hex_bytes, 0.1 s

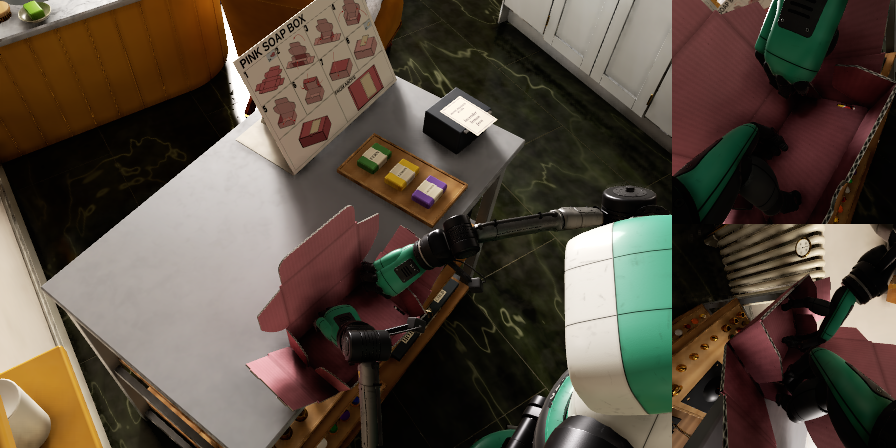R 70 1117 682, -43 76 48, -69 7 -72, 0, tips 12 38 123, 21 51 126, 3 50 125, -13 48 121, -28 49 109. L 8 1147 561, -6 100 0, 35 2 -94, 59, tips 13 -8 124, 21 -81 125, 4 -82 125, -12 -83 122, -27 -85 109. Base. Camera 1904, -1 81 59, 100 1 0

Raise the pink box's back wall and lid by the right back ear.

80A809818800800800FFF8008008008008008008008008008008008008008008008008008008008008008B18008008008008008008008008008008008008008008007FD7FE7FD
